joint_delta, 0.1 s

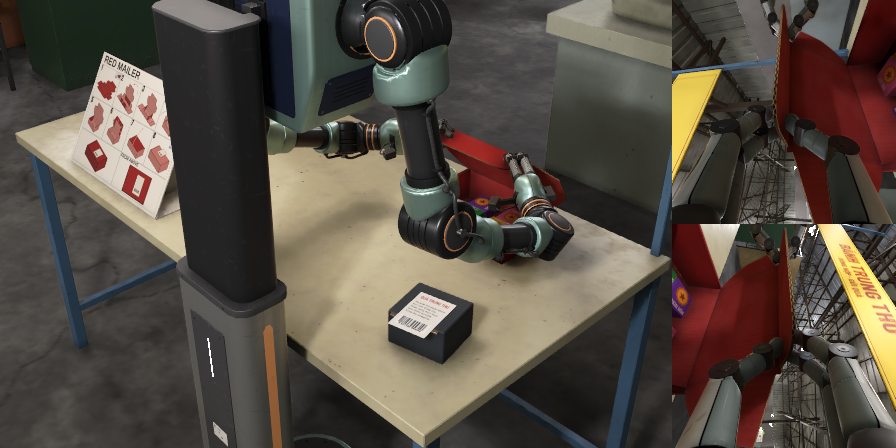R joints 2 7 68 117 -64 -127, 525 -101 213, 56 82 12, -21 0 98, 0, tips 0 -7 145, 12 9 147, -12 5 146. L joints 1 4 69 114 -62 -127, 524 83 214, 57 -82 12, 20 0 -98, 0, tips 0 7 145, 12 -8 147, -12 -5 145. Torso joints 872. Base. Camera -762 -1068 1048, 55 65 -52, 76 -65 -3

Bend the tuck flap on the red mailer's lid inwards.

R509497478511488466501t500520488i500478489m500486492 L508499480511489468500t500480489i500523488m500512494 B500500500
